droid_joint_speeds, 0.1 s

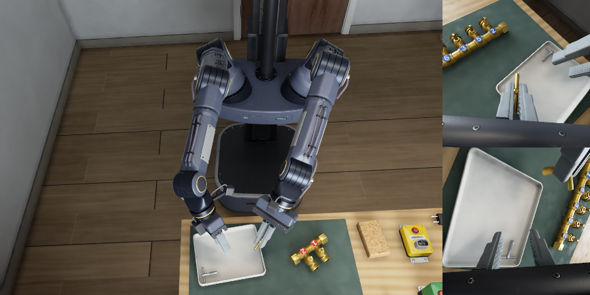R joints -16 65 -42 42 45 62 34, 741 -134 899, 35 36 -86, 69 53 50, 38. L joints -22 60 -12 54 10 31 150, 741 -25 925, 56 -38 -73, -58 -81 -2, 6. Torso joints 445. Camera 1146 -65 1941, -58 -7 -81, -6 100 -4

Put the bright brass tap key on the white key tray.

[0.34, -0.06, 0.05, -0.26, -0.04, 0.26, -0.13, 0.66, -0.31, 0.45, -0.27, -0.13, 0.12, -0.45, 0.59, 1.00, -0.001]
